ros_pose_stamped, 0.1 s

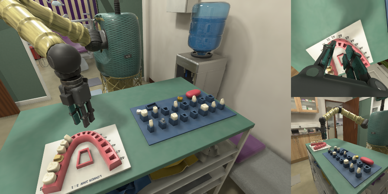R 773 -388 122, 0 -1 -100, 73 69 -1, 31. Base. Camera 1250 -351 478, -76 36 -54, 44 90 -2
pose: {position: {x: 0.7727, y: -0.3876, z: 0.1221}, orientation: {x: 0.396, y: 0.918, z: -0.003, w: 0.001}}
gripper: {position: 0.0315}
base: {forward: 0.0000, left: 0.0000, turn_left: 0.000}

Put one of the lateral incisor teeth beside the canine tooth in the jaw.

pose: {position: {x: 0.7731, y: -0.3349, z: 0.1230}, orientation: {x: 0.440, y: 0.898, z: -0.002, w: 0.001}}
base: {forward: 0.0001, left: 0.0000, turn_left: 0.000}
